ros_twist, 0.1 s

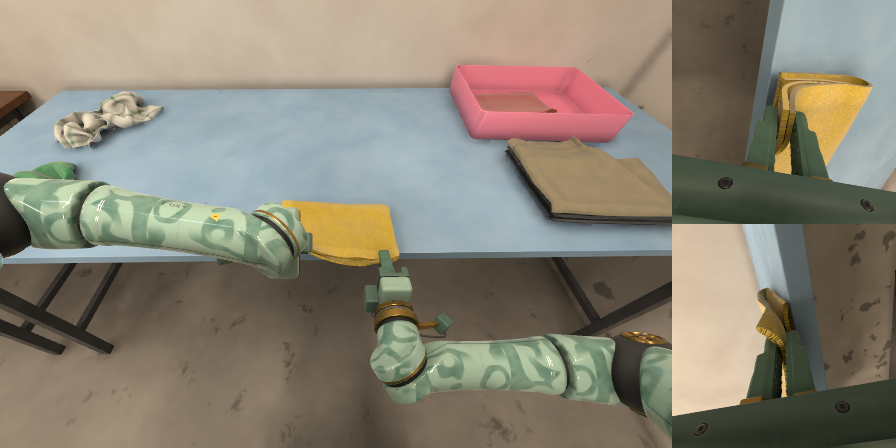R 481 -96 17, 98 0 -21, -21 -1 -98, 6. L 503 85 36, 56 2 -83, 83 0 56, 13. Base. Head 0 50. Camera 178 0 486, 64 0 -77, 0 -100 0

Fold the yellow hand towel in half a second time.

right_twist: {linear: {x: 0.000, y: 0.000, z: 0.000}, angular: {x: 0.00, y: 0.00, z: 0.00}}
right_gripper: {position: 0.007}
left_twist: {linear: {x: -0.004, y: 0.000, z: 0.000}, angular: {x: -0.04, y: 0.00, z: 0.00}}
left_gripper: {position: 0.010}
cmd_vel: {linear: {x: 0.000, y: 0.000}, angular: {z: 0.00}}
head: {pan: 0.00, tilt: 0.00}
